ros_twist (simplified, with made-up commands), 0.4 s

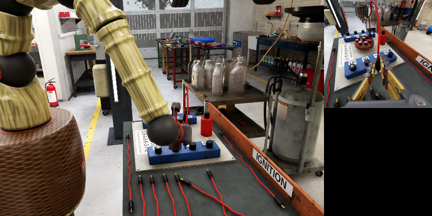R 584 -31 148, 30 81 -50, 95 -31 7, 14. Base. Camera 479 -814 548, 3 94 -34, 100 -5 -4

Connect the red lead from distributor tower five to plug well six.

twist: {linear: {x: -0.065, y: 0.130, z: -0.022}, angular: {x: 0.65, y: -0.14, z: -0.20}}
gripper: {position: 0.000}
cmd_vel: {linear: {x: 0.000, y: 0.000}, angular: {z: 0.000}}
